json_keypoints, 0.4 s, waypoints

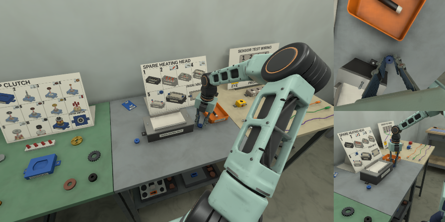R 498 -246 26, 0 2 -100, -74 -68 -1, 26. Base. Camera 0 110 650, 71 -22 -67, -30 -95 0
{"arm": {"points": [498.1, -247.9, 146.3, 514.7, -230.2, 26.5, 480.8, -261.3, 26.1]}, "base": [0.0, 0.0, 0.000]}

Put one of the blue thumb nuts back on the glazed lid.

{"arm": {"points": [506.3, -234.8, 232.0, 513.3, -216.0, 112.2, 498.4, -250.4, 111.8]}}
